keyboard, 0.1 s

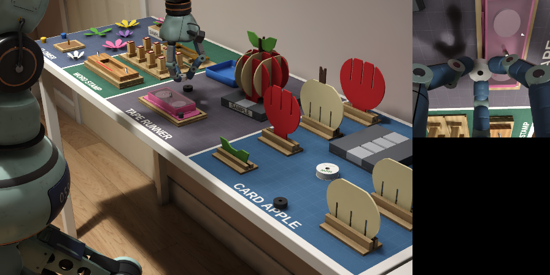R -79 529 1394, -1 100 -1, -100 -1 -5, 19, tips 0 -18 146, 15 9 146, -15 9 146. Base. Camera 613, -2 45 89, 100 4 0

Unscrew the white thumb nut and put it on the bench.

> d10 f2 w8 e10 x15
